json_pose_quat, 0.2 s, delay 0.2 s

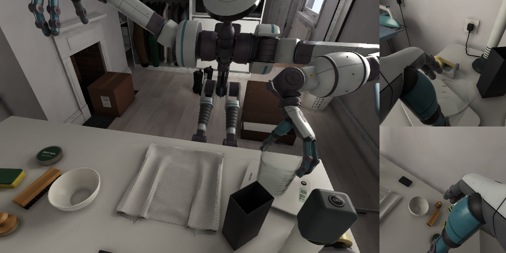R 630 -438 487, 0 0 -100, 100 0 0, 119, tips 21 -14 152, 30 130 154, 6 130 155. L 704 228 144, 41 -32 -85, -65 -76 -2, 113, tips 9 10 151, 31 -125 152, 5 -121 154. Camera 1198 27 613, -78 -15 -61, -19 98 1
{"right": {"position": [0.630, -0.438, 0.487], "rotation": [0.000, 0.707, 0.707, 0.000], "gripper": 0.119, "thumb": [0.021, -0.014, 0.152], "index": [0.030, 0.130, 0.154], "middle": [0.006, 0.130, 0.155]}, "left": {"position": [0.704, 0.228, 0.144], "rotation": [0.084, 0.902, -0.337, 0.256], "gripper": 0.113, "thumb": [0.009, 0.010, 0.151], "index": [0.031, -0.125, 0.152], "middle": [0.005, -0.121, 0.154]}}

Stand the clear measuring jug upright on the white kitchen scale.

{"left": {"rotation": [0.084, 0.902, -0.337, 0.255], "gripper": 0.119, "thumb": [0.004, 0.034, 0.139], "index": [0.035, -0.146, 0.145], "middle": [0.005, -0.143, 0.151]}}
